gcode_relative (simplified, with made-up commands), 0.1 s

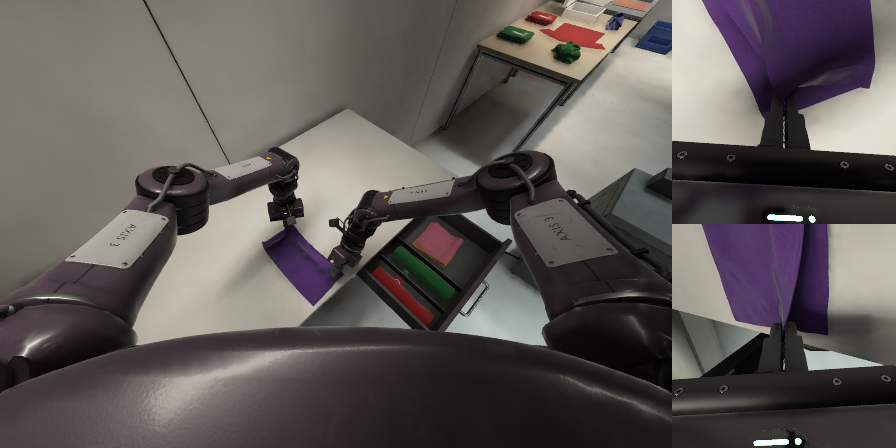R 384 3 923, -37 37 -86, 60 -61 -52, 2. L 556 173 924, -9 9 -99, -25 96 11, 2. Base. Head 0 58. Camera 127 0 1641, 52 0 -85, 0 -100 0

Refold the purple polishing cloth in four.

T1 G91 G1 X0.4 Y-0.5 Z-1.2 A0.2 B0.3 C0.0 S3.0
T2 G91 G1 X0.7 Y-0.9 Z-1.5 A0.2 B0.1 C0.0 S3.3
